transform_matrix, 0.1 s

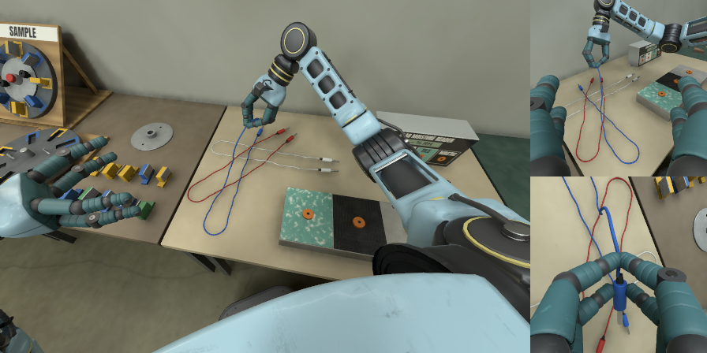R 559 -144 202, 3 54 -84, 78 52 36, 0, tips 19 -4 130, 19 5 132, -19 13 130, -19 -11 130. L 373 140 312, 30 -94 -16, -95 -30 -4, 112, tips 19 66 131, 19 -66 131, -19 -66 131, -19 66 131. Base. Camera 121 -25 561, 55 -20 -81, -34 -94 0
right matrix: -0.630 0.776 0.030 0.559 0.666 0.520 0.536 -0.144 0.400 0.358 -0.844 0.202; gripper: 0.000; thumb: 0.019 -0.004 0.130; index: 0.019 0.005 0.132; middle: -0.019 0.013 0.130; ring: -0.019 -0.011 0.130
left matrix: 0.006 -0.953 0.303 0.373 -0.161 -0.300 -0.940 0.140 0.987 -0.044 -0.156 0.312; gripper: 0.112; thumb: 0.019 0.066 0.131; index: 0.019 -0.066 0.131; middle: -0.019 -0.066 0.131; ring: -0.019 0.066 0.131
base: 0.000 0.000 0.000

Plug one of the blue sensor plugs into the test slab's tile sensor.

right matrix: -0.630 0.776 0.030 0.559 0.666 0.520 0.535 -0.144 0.399 0.357 -0.844 0.202; thumb: 0.019 0.029 0.105; index: 0.019 -0.040 0.086; middle: -0.019 -0.032 0.091; ring: -0.019 0.034 0.090
left matrix: 0.005 -0.953 0.303 0.373 -0.161 -0.300 -0.940 0.140 0.987 -0.044 -0.155 0.312
base: -0.018 0.031 -0.117
